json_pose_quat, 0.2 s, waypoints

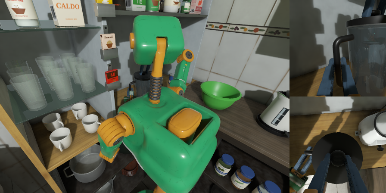R 346 -235 223, 33 -7 -94, -19 -98 1, 34. L 374 -145 114, 79 -61 5, -62 -78 6, 14. Camera -206 322 549, 58 -61 -55, -70 -71 4
{"right": {"position": [0.346, -0.235, 0.223], "rotation": [0.022, 0.981, -0.093, 0.170], "gripper": 0.034}, "left": {"position": [0.374, -0.145, 0.114], "rotation": [0.257, 0.659, -0.203, 0.677], "gripper": 0.014}}

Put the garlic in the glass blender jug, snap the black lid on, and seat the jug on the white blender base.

{"right": {"position": [0.346, -0.234, 0.220], "rotation": [0.020, 0.981, -0.093, 0.170], "gripper": 0.024}, "left": {"position": [0.373, -0.144, 0.113], "rotation": [0.260, 0.659, -0.203, 0.676], "gripper": 0.000}}
